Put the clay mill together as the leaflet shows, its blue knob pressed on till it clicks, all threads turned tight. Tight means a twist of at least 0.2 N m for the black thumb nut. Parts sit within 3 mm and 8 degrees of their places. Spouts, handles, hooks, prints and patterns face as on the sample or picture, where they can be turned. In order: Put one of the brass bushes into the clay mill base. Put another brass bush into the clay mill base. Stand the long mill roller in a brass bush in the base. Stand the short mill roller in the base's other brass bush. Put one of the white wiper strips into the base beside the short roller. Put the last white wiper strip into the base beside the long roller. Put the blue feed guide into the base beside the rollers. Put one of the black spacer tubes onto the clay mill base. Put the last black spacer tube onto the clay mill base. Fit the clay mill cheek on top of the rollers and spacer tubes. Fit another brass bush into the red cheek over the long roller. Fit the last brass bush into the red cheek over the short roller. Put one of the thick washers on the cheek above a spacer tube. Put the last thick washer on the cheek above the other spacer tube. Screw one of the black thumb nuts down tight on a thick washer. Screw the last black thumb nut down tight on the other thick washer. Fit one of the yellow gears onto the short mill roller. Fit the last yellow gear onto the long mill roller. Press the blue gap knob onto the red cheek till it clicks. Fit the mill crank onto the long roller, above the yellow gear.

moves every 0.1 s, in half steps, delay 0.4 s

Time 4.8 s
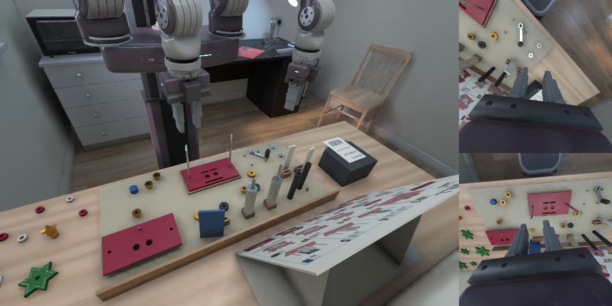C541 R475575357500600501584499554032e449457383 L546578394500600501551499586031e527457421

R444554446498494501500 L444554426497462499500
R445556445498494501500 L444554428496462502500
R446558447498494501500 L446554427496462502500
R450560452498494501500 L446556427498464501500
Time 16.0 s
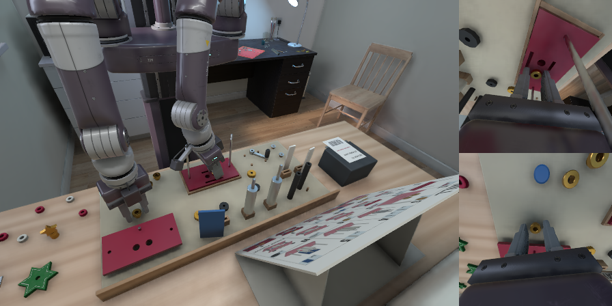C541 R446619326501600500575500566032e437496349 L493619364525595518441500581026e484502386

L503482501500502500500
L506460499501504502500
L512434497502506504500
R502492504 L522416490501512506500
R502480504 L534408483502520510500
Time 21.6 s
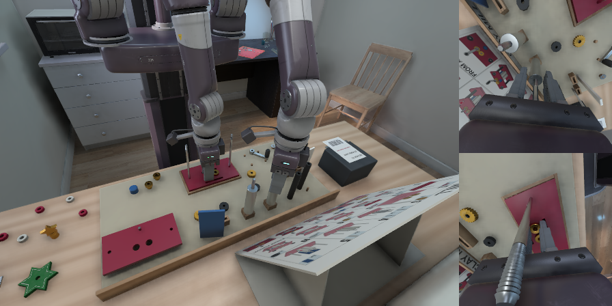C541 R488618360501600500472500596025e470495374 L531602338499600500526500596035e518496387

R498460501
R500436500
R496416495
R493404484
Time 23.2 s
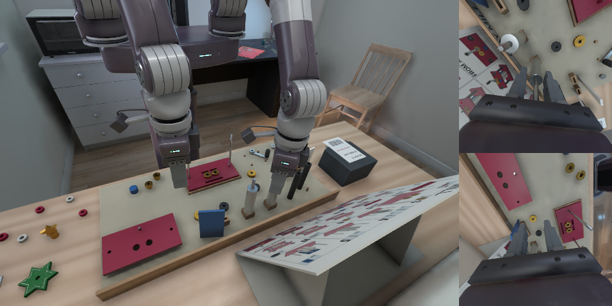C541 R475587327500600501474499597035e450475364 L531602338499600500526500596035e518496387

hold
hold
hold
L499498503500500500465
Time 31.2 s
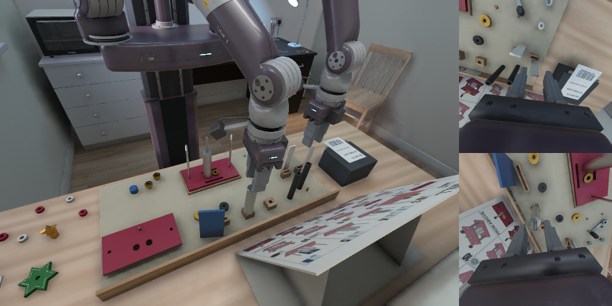C541 R518590331500600500475500597035e471497369 L562593373499600500583501556035e538478406

hold
hold
R496498500 L496496500
hold
L496498500
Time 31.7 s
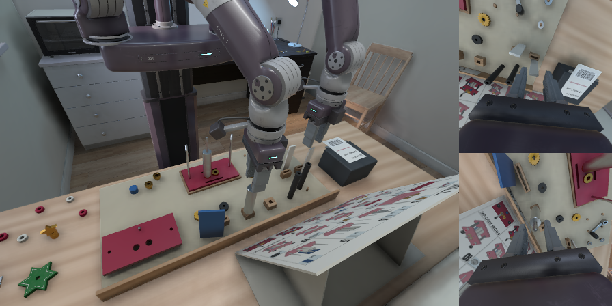C541 R517590331500600500475500597035e471497369 L562593372500600500583500556035e538478406

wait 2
R496506502
R495518502
R495532502
R496540502
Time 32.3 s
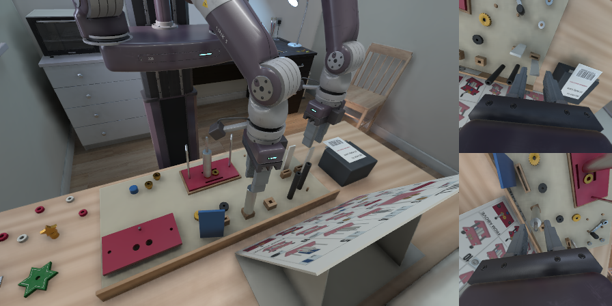C541 R517590330500600500475500597035e471497368 L561593372500600500583500556035e538478406

R498534501
R498522501
R498510501
hold
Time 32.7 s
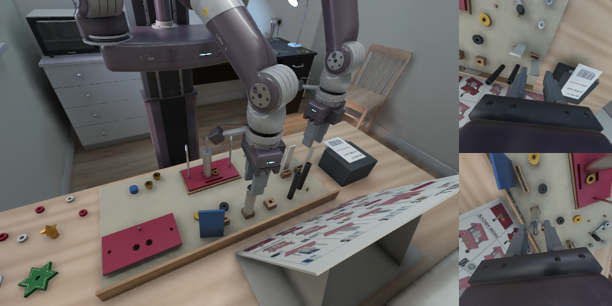C541 R517594331500600500475500597035e472499368 L561593372500600500583500556035e538478406

hold
hold
R496498502500500500465
hold
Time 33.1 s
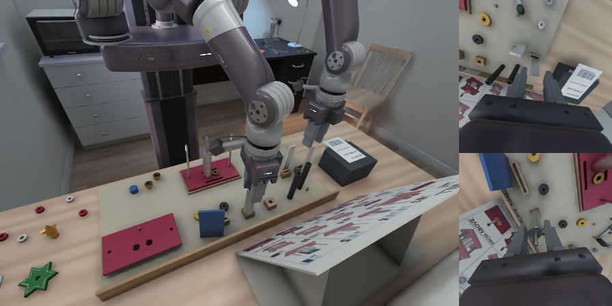C541 R517600330500600500475500597035e472504368 L561593372500600500583500556035e538478406

hold
hold
R496492502
R496480502
R497464503
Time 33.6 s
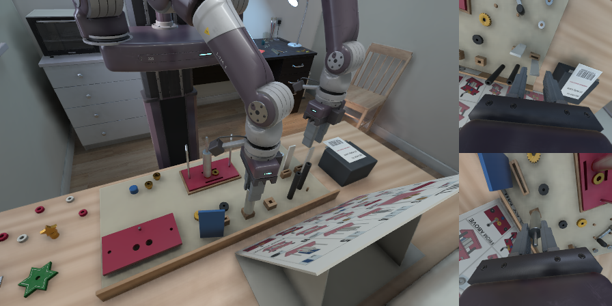C541 R517600330500600500475500597024e472504368 L561593372500600500583500556035e538478406

R495446504
R487442521
R472452551
R461472576
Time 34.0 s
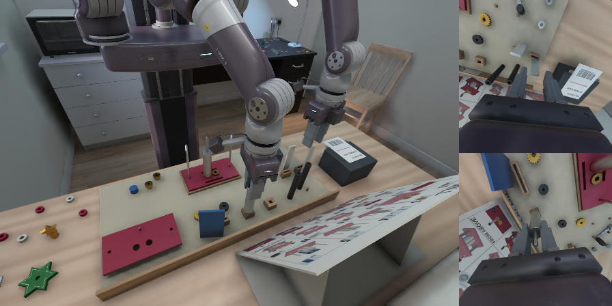C541 R517597331500600500475500597024e472503368 L561593372500600500583500556035e538478406

R457492591
R453504593
R447508589
R442510576
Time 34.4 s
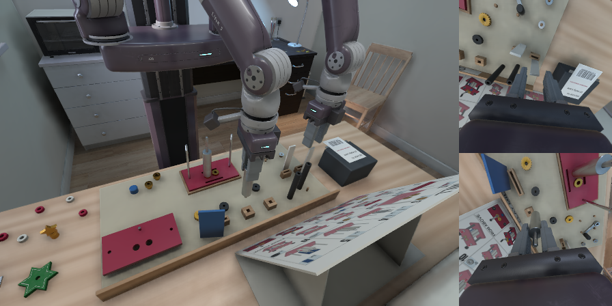C541 R513587338501600499475501597024e470490371 L561593372499600500583500556035e538478406

R441510559
R447510539
R463512521
R480510509
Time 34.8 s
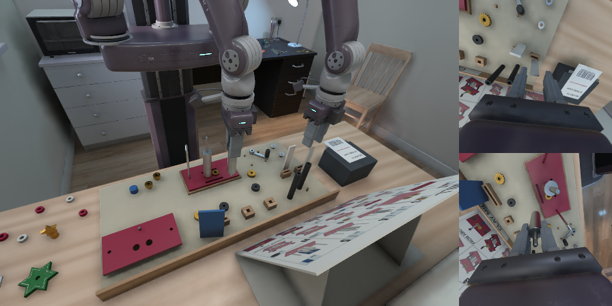C541 R503589357501600499475501597024e468478380 L561593372499600500583501556035e538478406

hold
hold
hold
hold
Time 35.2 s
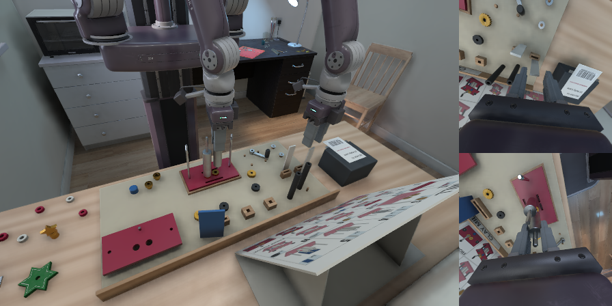C541 R494591364500600500475500597024e465474383 L561593372500600500583500556035e538478406

R496506500 L496504502500500500495
R495514498 L496512502
R497512497 L498524501
R497508499 L498532501
R496506502 L496528502
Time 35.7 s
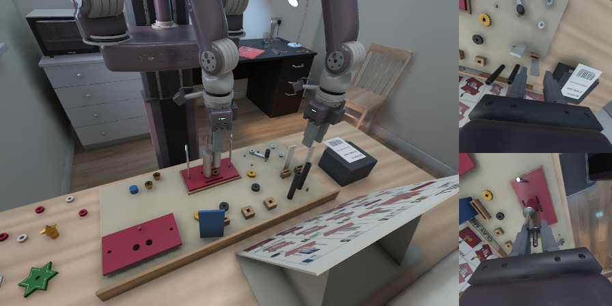C541 R494592364500600500475500597024e465474383 L561593372500600500583500556035e538478406

R496506502 L496518502
R496510502 L496508502499498498500
R496514502
R498514501
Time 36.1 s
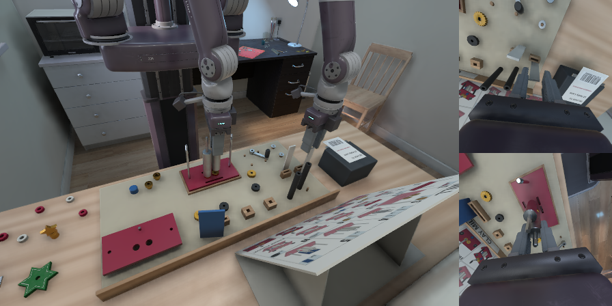C541 R494595363500600500475500597024e466476382 L561599372499600500583501556030e539482404

R498510501
R498504501
hold
hold
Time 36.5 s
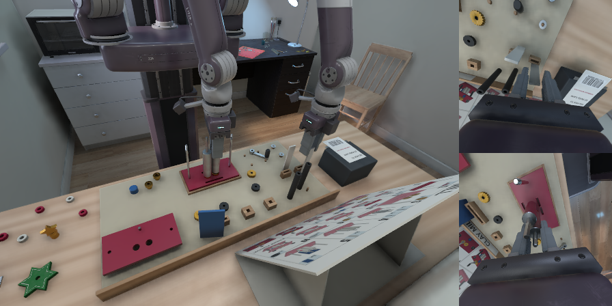C541 R493598363500600500475500597024e467478381 L561601372500600500582500557030e539484403

R496500502500498500540 L498496501500500500470
R496500502500498500540
R496500502500500500538 L498498501
R498498501
R498492501 L498492501
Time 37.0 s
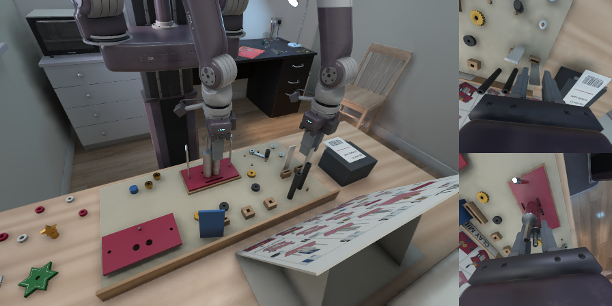C541 R494599363500600500475500597024e467480381 L561601372500600500582500557030e539484403

R498480501 L498478501
R496460502 L497460503
R496436500499498498500 L495438504
R483424490500484500500 L484424518500502500500
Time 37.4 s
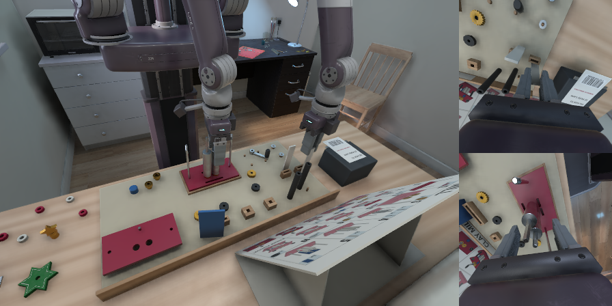C541 R494599363500600500474500597066e467480381 L561601372500600500582500557021e539484403

R464428477500466500500 L469420538501502502500
R452450460500450500500 L452436556500504504500
R448480446501440502500 L437464569500506504500
R455502437501436502500 L424486575500506504500
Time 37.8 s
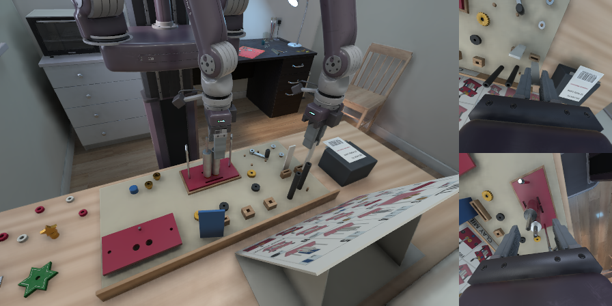C541 R493591363501600499474501597066e464473383 L561593372500600500582500557021e537478406

R462512429500436500500 L413496571500506504500
R468514427498436501500 L406498559499504507500
R473514424498434501500 L399498544499504507500
R475516424498434501500 L393496525498506505500
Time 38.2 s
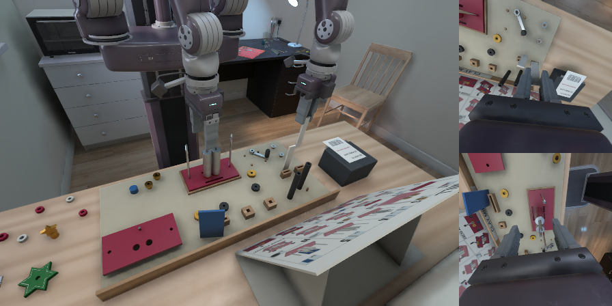C541 R485580355501600500443501582066e455465380 L552580383498600498584502555021e531463415

R477518423497434499500 L389496501498506505500
R478518429497440499500 L392496478499506507500
R478522435498444501500 L397496455497506508500
R482522449498456501500 L407496438496506506500
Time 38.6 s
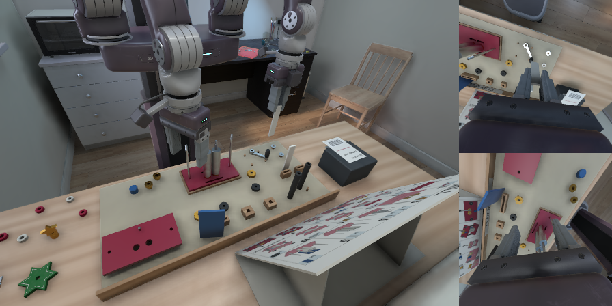C541 R478583340500600500411500546066e452470371 L533579396495600497585505552021e522457420

R487522471500474500500 L416496428496506506500
R493516488499488498500 L426506426496506506500
R498506496497496499500 L436528428496506506500
L455552441
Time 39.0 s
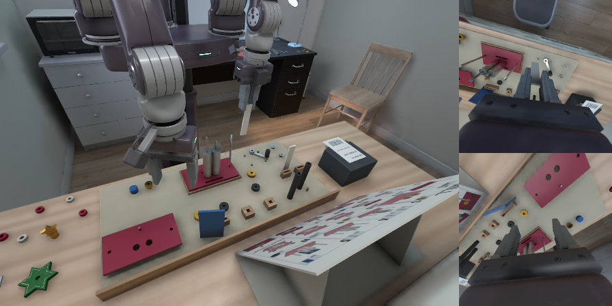C541 R473587324500600500400500503066e449477362 L511578392493600496587508548021e509455417

L474568466497502503500
L488564483
L496546495
R500498504 L498528501
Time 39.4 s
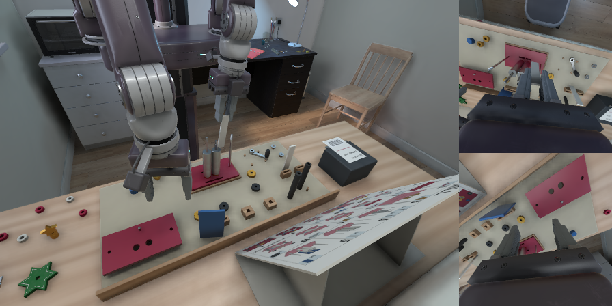C541 R472591320501600500401501490066e448481359 L495581377490599495589512544021e500460408

hold
hold
hold
hold
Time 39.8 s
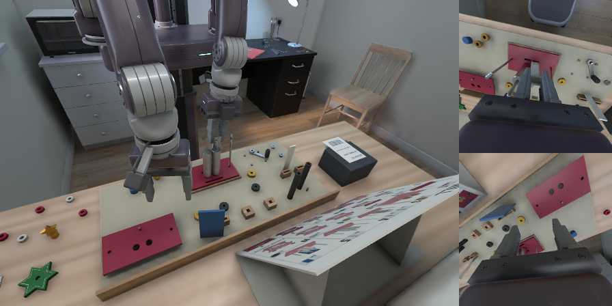C541 R472591320501600500401501490066e448481359 L492594372488599495589513543021e499471401

hold
hold
R501498502 L502500504
R503498503
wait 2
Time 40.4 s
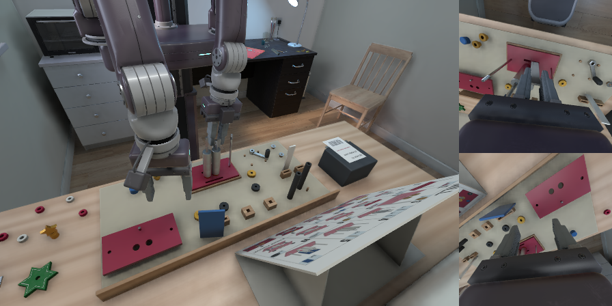C541 R472591320501600499401501490066e448481359 L492595372488599494589513543021e499473400

hold
L501502502
L500506500
L500506500
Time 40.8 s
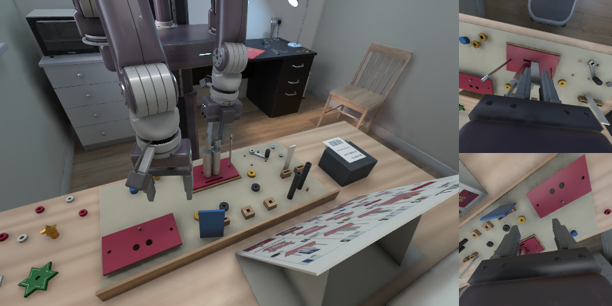C541 R472591320501600499401501490066e448481359 L492596372488599494589513543021e499473400

L499506503
hold
hold
hold
L502500504
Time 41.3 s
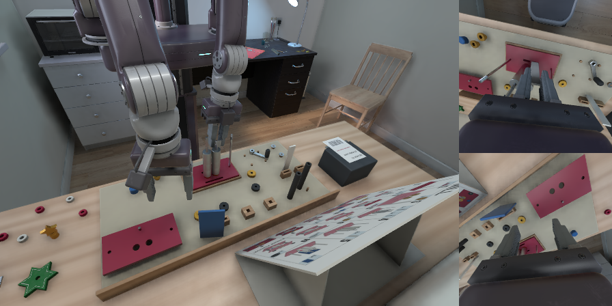C541 R472591320501600499401501490066e448481359 L492597372488599494589513543021e499474399

hold
L499502503504500494500
L493504499507500486500
R498498501 L488508499508500483500
